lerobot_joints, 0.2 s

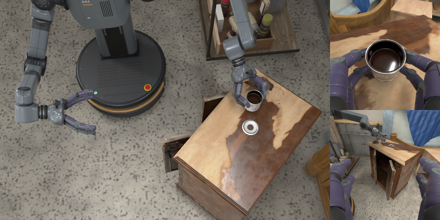R joints 28 22 -4 109 100 -91 40, 616 -54 921, -2 97 -26, 100 4 8, 151, tips 22 -87 176, 22 87 176, -22 87 176, -22 -87 176. L joints 82 112 -92 106 -117 28 -57, 584 667 799, 77 30 -56, 36 -93 0, 59, tips 22 40 175, 22 -39 175, -22 -42 176, -22 43 176. Torso joints 427. Camera 1278 255 2366, -40 0 -92, 9 100 -4
{"right_j1.pos": 28.3, "right_j2.pos": 22.4, "right_j3.pos": -4.0, "right_j4.pos": 108.9, "right_j5.pos": 100.4, "right_j6.pos": -90.7, "right_j7.pos": 40.4, "right_grip.pos": 100, "right_thumb_x.pos": 22.1, "right_thumb_y.pos": -87.4, "right_thumb_z.pos": 176.0, "right_index_x.pos": 22.1, "right_index_y.pos": 87.2, "right_index_z.pos": 176.1, "right_middle_x.pos": -22.1, "right_middle_y.pos": 87.2, "right_middle_z.pos": 176.1, "right_ring_x.pos": -22.1, "right_ring_y.pos": -87.2, "right_ring_z.pos": 176.1, "left_j1.pos": 81.8, "left_j2.pos": 112.2, "left_j3.pos": -91.7, "left_j4.pos": 106.2, "left_j5.pos": -117.0, "left_j6.pos": 28.1, "left_j7.pos": -56.9, "left_grip.pos": 39, "left_thumb_x.pos": 22.2, "left_thumb_y.pos": 39.9, "left_thumb_z.pos": 175.1, "left_index_x.pos": 22.1, "left_index_y.pos": -38.7, "left_index_z.pos": 175.3, "left_middle_x.pos": -22.1, "left_middle_y.pos": -41.8, "left_middle_z.pos": 175.6, "left_ring_x.pos": -22.1, "left_ring_y.pos": 42.7, "left_ring_z.pos": 175.6, "t1.pos": 426.5}

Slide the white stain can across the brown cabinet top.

{"right_j1.pos": 28.3, "right_j2.pos": 22.4, "right_j3.pos": -4.0, "right_j4.pos": 108.9, "right_j5.pos": 100.5, "right_j6.pos": -90.7, "right_j7.pos": 40.4, "right_grip.pos": 100, "right_thumb_x.pos": 22.1, "right_thumb_y.pos": -87.4, "right_thumb_z.pos": 176.0, "right_index_x.pos": 22.1, "right_index_y.pos": 87.2, "right_index_z.pos": 176.1, "right_middle_x.pos": -22.1, "right_middle_y.pos": 87.2, "right_middle_z.pos": 176.1, "right_ring_x.pos": -22.1, "right_ring_y.pos": -87.2, "right_ring_z.pos": 176.1, "left_j1.pos": 78.6, "left_j2.pos": 110.4, "left_j3.pos": -90.9, "left_j4.pos": 104.8, "left_j5.pos": -104.2, "left_j6.pos": 22.9, "left_j7.pos": -72.2, "left_grip.pos": 29, "left_thumb_x.pos": 22.2, "left_thumb_y.pos": 28.8, "left_thumb_z.pos": 173.1, "left_index_x.pos": 22.1, "left_index_y.pos": -19.8, "left_index_z.pos": 171.3, "left_middle_x.pos": -22.1, "left_middle_y.pos": -18.9, "left_middle_z.pos": 170.6, "left_ring_x.pos": -22.1, "left_ring_y.pos": 20.5, "left_ring_z.pos": 171.5, "t1.pos": 426.6}
